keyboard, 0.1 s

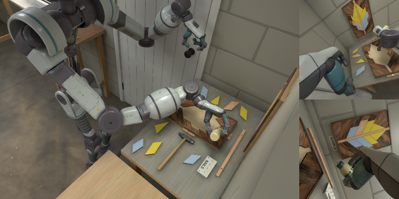R 362 899 635, 6 60 -80, 84 -46 -28, 37, tips 22 27 153, 30 84 154, 6 85 154. L 276 730 1110, 0 100 0, -89 0 46, 28, tips 24 -25 133, 25 -92 135, 8 -55 93. Base. Camera 1897, 2 73 69, 100 -3 0

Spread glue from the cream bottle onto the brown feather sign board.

R> d3 f3 w6 k2 j3 x15
